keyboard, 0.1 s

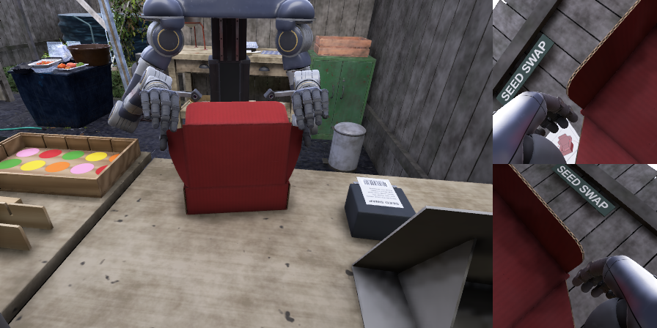R -160 239 538, 10 65 -76, 37 -73 -57, 78, tips 14 0 124, 21 93 126, 4 93 126, -13 93 122, -28 95 107. L 134 239 564, 4 64 -76, 27 73 63, 78, tips 14 0 124, 21 -93 126, 4 -93 125, -12 -94 121, -27 -91 108. Base. Camera 445, 1 49 87, 100 -2 0

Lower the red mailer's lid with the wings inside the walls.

R> d7 f1 w4 i2 q1 j1 L> a7 f2 w2 i2 e1
